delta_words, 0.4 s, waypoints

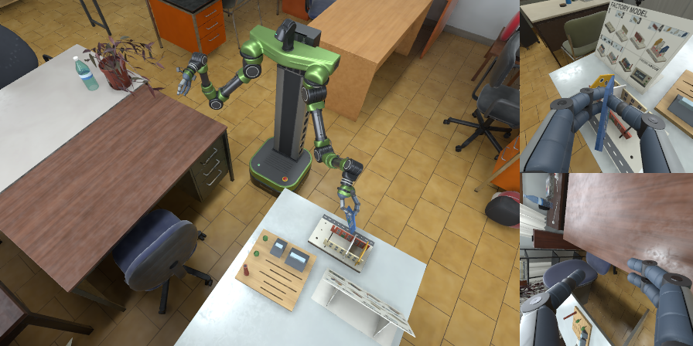R -492 1229 1400, -46 71 -54, 12 65 75, 60, tips 0 -39 145, 12 38 146, -12 38 146. L 461 1379 659, 28 55 -79, -96 11 -27, 0, tips 0 8 144, 12 -8 146, -12 -8 146. Base. Camera 2386, -1 84 55, 100 1 0

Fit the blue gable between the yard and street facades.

R right 0 close 1t500500500i500500500m500500500 L left 49 down 28 near 18 tipnear 1 cw 28 tipleft 3 open 1t500477487i500526485m500521488 B500500500
